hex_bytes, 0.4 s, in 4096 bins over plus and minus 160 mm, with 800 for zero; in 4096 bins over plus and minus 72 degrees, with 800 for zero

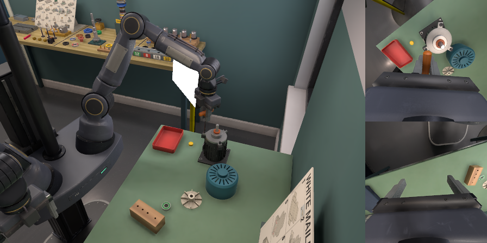R -380 669 381, 0 100 0, 52 0 85, 110. L 96 715 915, 0 100 0, 56 1 -83, 15. Camera 1751, 0 63 78, 100 0 0

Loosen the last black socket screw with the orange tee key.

8008008008008008000007FC7FF7FE7FE7FA25DFFF
